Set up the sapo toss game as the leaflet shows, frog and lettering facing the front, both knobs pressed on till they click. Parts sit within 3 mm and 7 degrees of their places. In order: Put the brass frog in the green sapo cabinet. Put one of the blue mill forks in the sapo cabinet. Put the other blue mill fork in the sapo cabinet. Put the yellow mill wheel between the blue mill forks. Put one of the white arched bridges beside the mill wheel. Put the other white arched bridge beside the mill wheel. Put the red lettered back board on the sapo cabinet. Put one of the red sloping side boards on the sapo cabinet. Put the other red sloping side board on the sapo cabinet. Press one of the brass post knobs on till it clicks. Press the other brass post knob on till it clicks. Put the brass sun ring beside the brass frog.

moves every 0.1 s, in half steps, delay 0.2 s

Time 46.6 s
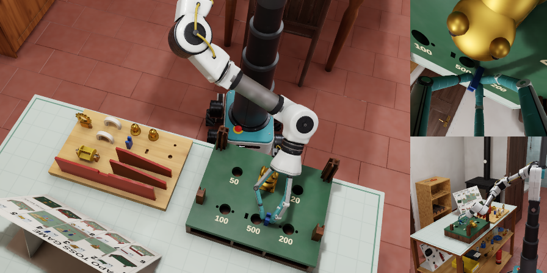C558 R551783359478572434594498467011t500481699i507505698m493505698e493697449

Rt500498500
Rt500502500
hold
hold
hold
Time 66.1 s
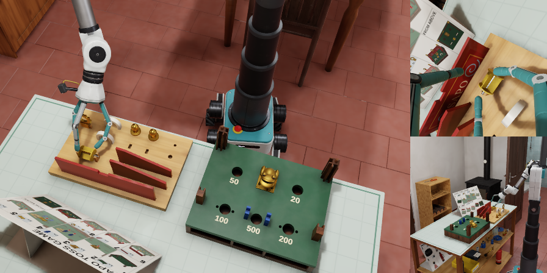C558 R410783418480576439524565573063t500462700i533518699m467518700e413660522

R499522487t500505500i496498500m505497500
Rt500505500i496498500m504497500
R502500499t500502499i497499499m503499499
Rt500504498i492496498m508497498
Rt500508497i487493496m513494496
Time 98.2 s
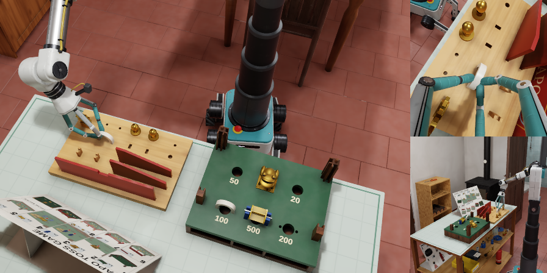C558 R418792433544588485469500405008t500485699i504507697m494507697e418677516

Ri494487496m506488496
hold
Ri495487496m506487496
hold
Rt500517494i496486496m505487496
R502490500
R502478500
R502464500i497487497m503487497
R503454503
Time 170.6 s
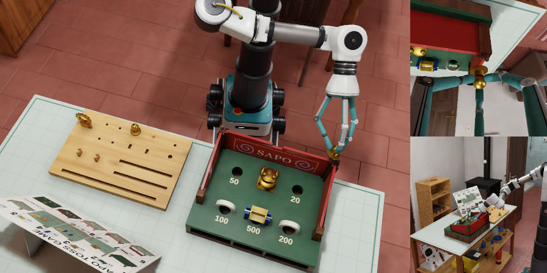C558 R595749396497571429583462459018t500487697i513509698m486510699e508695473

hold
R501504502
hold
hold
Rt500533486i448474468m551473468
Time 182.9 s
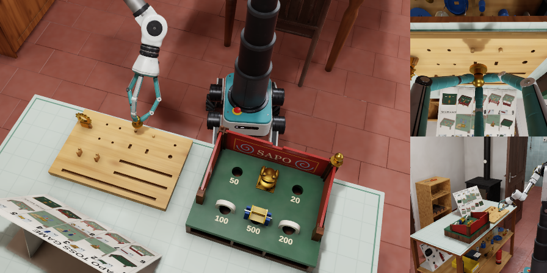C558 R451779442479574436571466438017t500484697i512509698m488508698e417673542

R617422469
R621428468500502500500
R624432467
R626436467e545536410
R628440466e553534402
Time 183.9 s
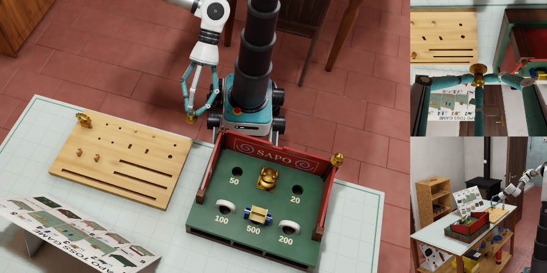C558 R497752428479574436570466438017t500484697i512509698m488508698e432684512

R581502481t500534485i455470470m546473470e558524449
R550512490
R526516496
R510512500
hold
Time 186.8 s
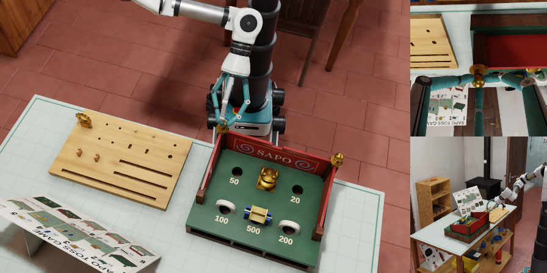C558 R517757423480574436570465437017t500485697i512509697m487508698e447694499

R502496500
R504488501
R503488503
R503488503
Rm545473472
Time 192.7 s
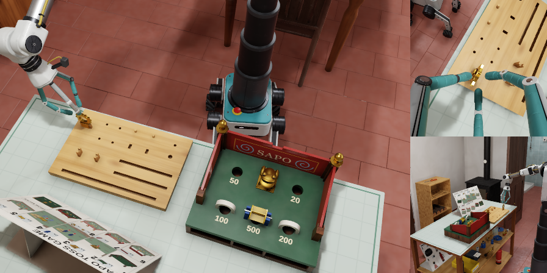C558 R400779448539591488469501405028t500479700i518510699m482510699e421671525

hold
R508508500498502500500
R513520497498502501500t500503500i498499500m502500500
R517532496t500505500i496498500m504498500
R519532497t500505500i496498500
R515524500t500505500i496498500m503498500
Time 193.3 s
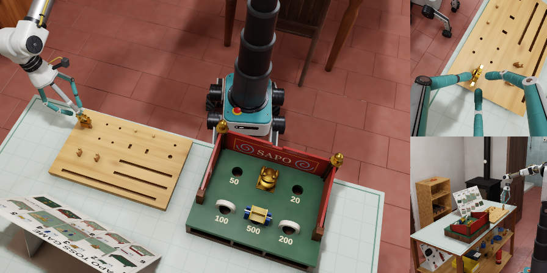C558 R401780447539591487469500405027t500480700i518510699m483510699e421671525

Rt500505500i496498500m503498500
Rt500505500i496498500m503498500
Rt500505500i496498500m503498500
Rt500500499i496498500m499500500
Rt500505498i496497498m504497498
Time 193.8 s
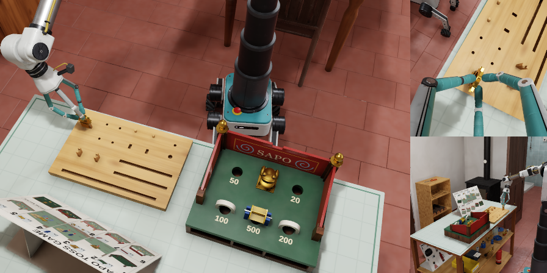C558 R403785446539591487469500405013t500488700i511506699m488507699e422674524

Rt500512495i487492494m514491494
Rt500520492i479487489m522487490
Rt500522491i478485489m520486491
Ri482484490m515486492
Ri484483491m514485492
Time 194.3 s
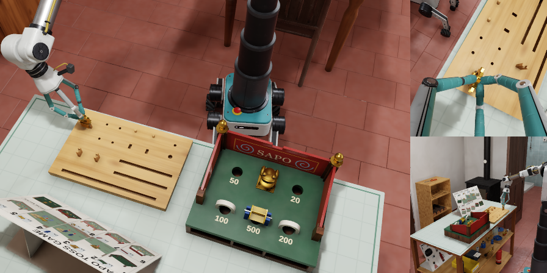C558 R403785446539591487469500405004t500490699i505506698m495506697e422674524

Rt500520492
Ri485483491
hold
Ri486482491m513484492
hold
R503490503
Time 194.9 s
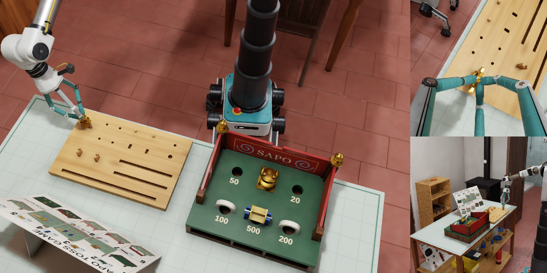C558 R403785446539591487469500405003t500490699i504505697m495505697e422674523

R505482503i487481491m512484493
R503472503
R503464503
R503460503
R506458501t500522491i488481491m511485493
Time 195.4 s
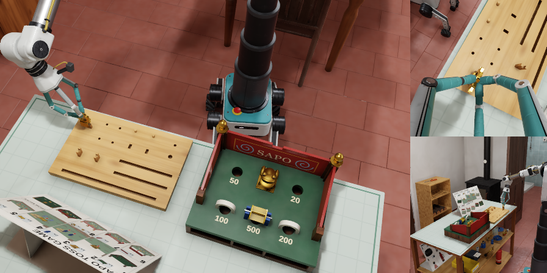C558 R403783446538591487468500405003t500489699i504504697m495504697e421673525

R503464503
R505476503m510485493
hold
Rt500523491i489481492m509485494
hold
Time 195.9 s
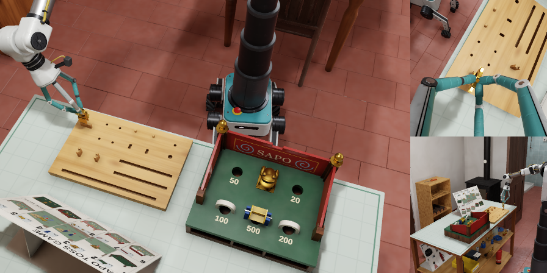C558 R403777446538591487468500405003t500489699i504504697m495504697e419669528

hold
R510476500i490480492m508485494
R519454499
R532426494
R549406492i491480493m507484495
R570396484e484456531
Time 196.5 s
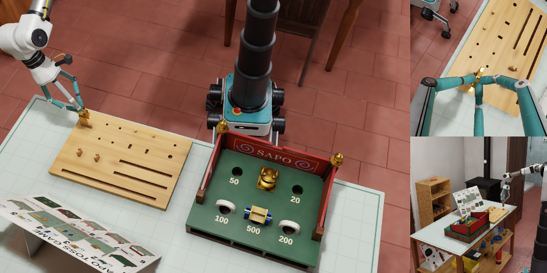C558 R404773446538591487468500405003t500488699i504503697m495503697e419668529

R589398481500500498500e487460526
R605406477e491468518
R615418475e494478507
R622428473
R627434472
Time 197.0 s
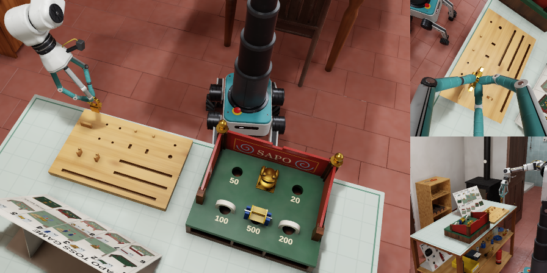C558 R419755442538591487468500405003t500488699i504503698m495503697e415659537

R629440470
R631446471500498498500
R633450469
R636454468
R636458468
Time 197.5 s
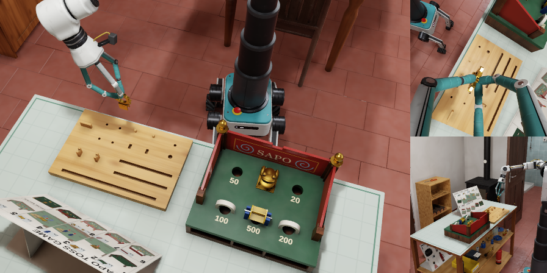C558 R444743436539591487469500405003t500488699i504503698m495503697e415657536

R636462468
R638466468e519504441
R638470468500500498500e522504437
R638472468e528508429
R638476468
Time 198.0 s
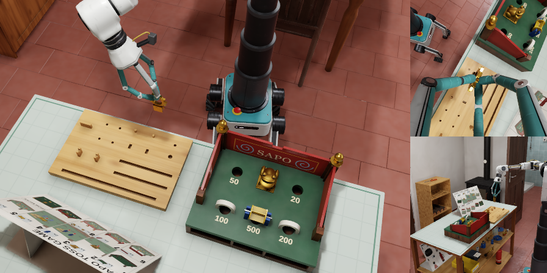C558 R471735429539591488469501405003t500488699i504503698m495503697e418659527

R638480468
R640482469500500500500t500525490i492481493m507484494
R640484469
R640488467e554514415
R640492467e558514417
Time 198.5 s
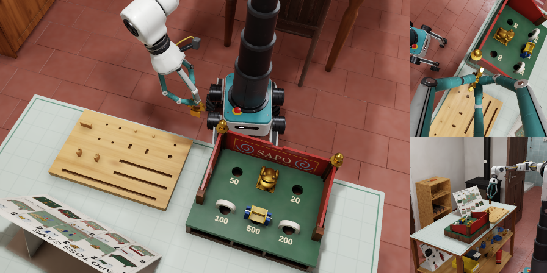C558 R498732422540591488469501405003t500488699i504503698m495503697e424661512

R640496467e564514417
R640502469500500498500e570516418
R640506469
R637516470
R633526469
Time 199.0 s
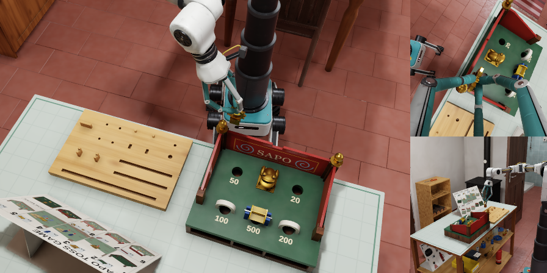C558 R526731415540591489469502405003t500488699i504503698m495503697e437664495

R624544473
R609556476
R585560482e565528461
R561554488e550526473
R537542493498500500500
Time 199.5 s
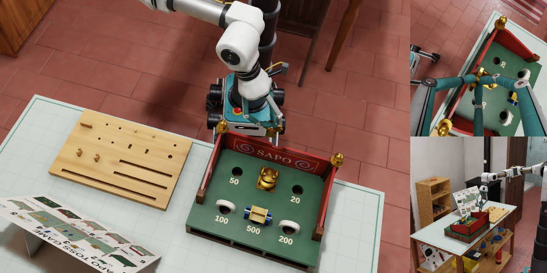C558 R551739409540591490469503405003t500488699i504503698m495503697e454670481

R518530500
R506516501
hold
R501502502
hold
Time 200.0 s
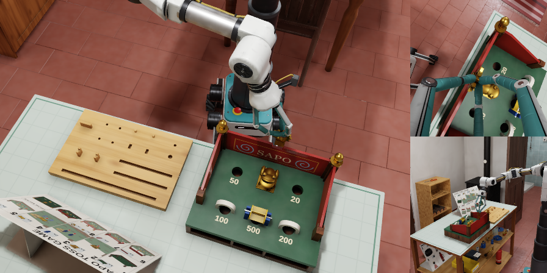C558 R557747407540591489470502405003t500488699i504503698m495503697e460674478

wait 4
R501498502
hold
hold
R501498502500498502500
R501500502499498504500
R501502502499496506500
R501502502499496506500
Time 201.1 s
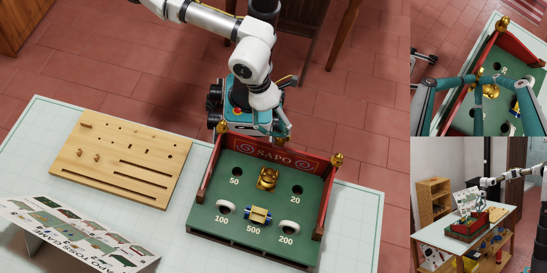C558 R556747407540591489470502405003t500488699i504503698m495503697e460674478

R502506500
R502510500
R501514502
R501516502
R503516503
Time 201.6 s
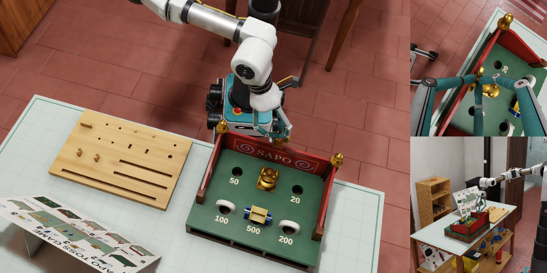C558 R556749407538592490472501404003t500488699i504503698m495503697e461674477

R503516503
R503516503
R501516502t500526489i492482493m506484495
R501518502
R501518502
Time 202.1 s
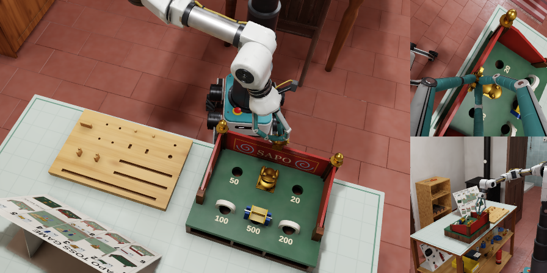C558 R556753407538592490472501404003t500488699i504503698m495503697e462676477

hold
hold
hold
hold
hold
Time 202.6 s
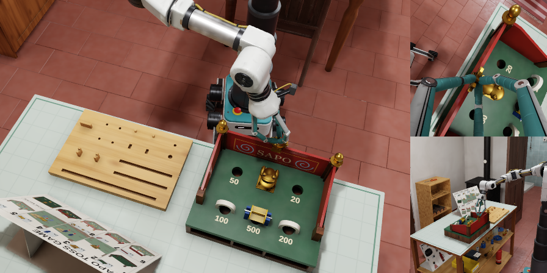C558 R556756407538592490472501404003t500488699i504503698m494503698e463678478

R501500502t500513495i496492497m504492497
Rt500501500i499500500m500500501
Rt500499500i501500500m499500500
Rt500499500i501500500m498500500
Rt500499500i502500500m498500500
Rt500498500i502501500m497501500
Rt500494500i510505501m491504501
Rt500494500m492504501
Rt500498500i507503501
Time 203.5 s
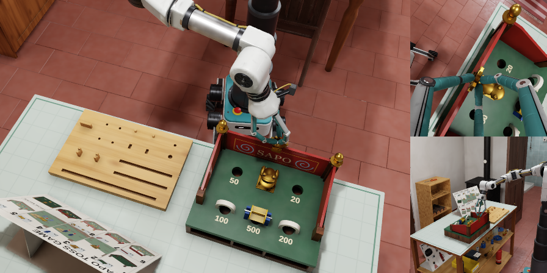C558 R556756408538592490472501404011t500484699i507506698m491505698e462678478

Rm498502501
hold
Ri501500500
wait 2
R497482503
R490468508t500497500i502501500m497501500
R480450516t500492500i507504500m492504500
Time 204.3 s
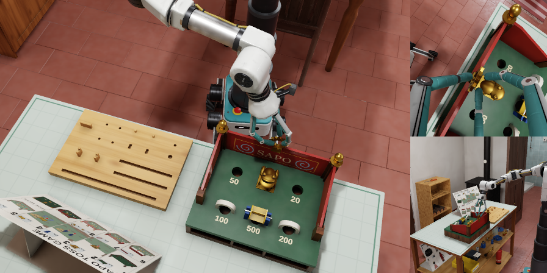C558 R556756408538592490472501404026t500481699i517510699m484510700e462678478

R471440526t500489500i510506500m490506500
R459430541e442462527
R451422556t500496500
R445420565
R447424565
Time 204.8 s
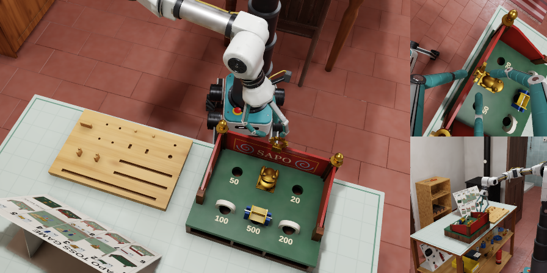C558 R551746412538592489472500404049t500469700i526515699m474516700e456674480

R455436555
R467452541
R481472526
hold
hold
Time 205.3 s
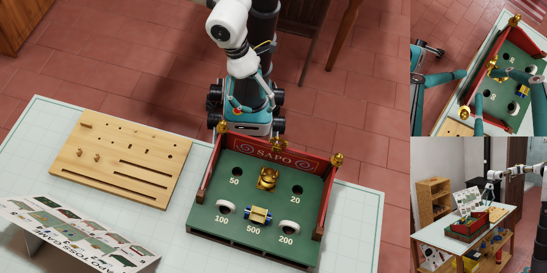C558 R541733422538592489472500404050t500469700i527516699m473516700e444667488

hold
hold
hold
hold
hold
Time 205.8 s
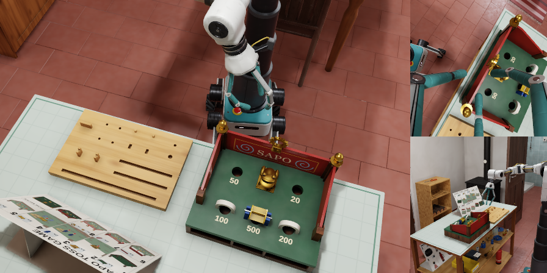C558 R540732423538592490472501404050t500469700i527516699m473516700e442666489

hold
hold
hold
hold
hold
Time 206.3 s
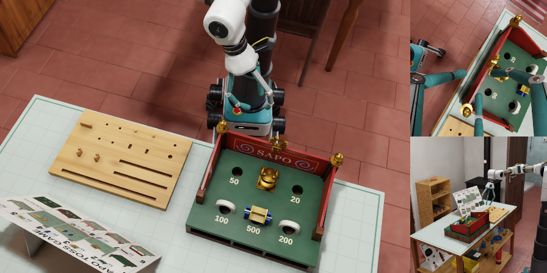C558 R540732423538592490472501404050t500469700i527516699m473516700e442666489

done
